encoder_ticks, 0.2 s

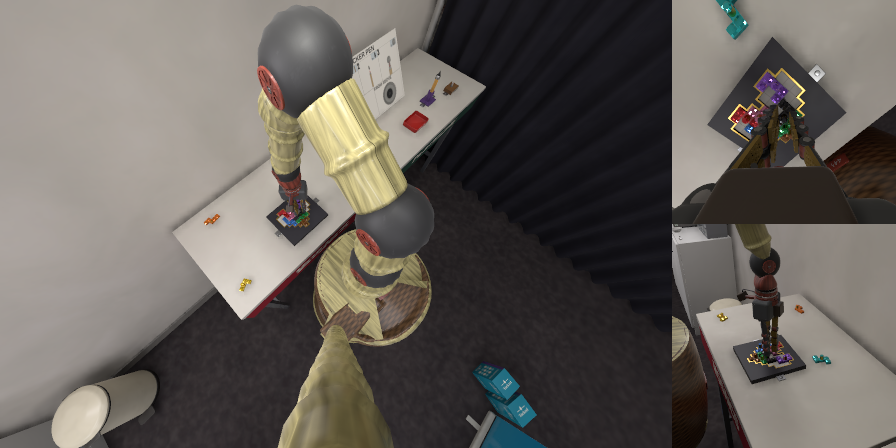R joints 2 4 39 118 0 18 41, 408 -14 57, 0 0 -100, -69 -73 0, 17. Torso joints 246. Camera 17 153 892, 27 -25 -93, -69 -73 0
2073,2096,2497,3385,2048,2258,2516,17,246

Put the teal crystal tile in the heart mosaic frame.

2084,2103,2479,3365,2047,2290,2529,17,246
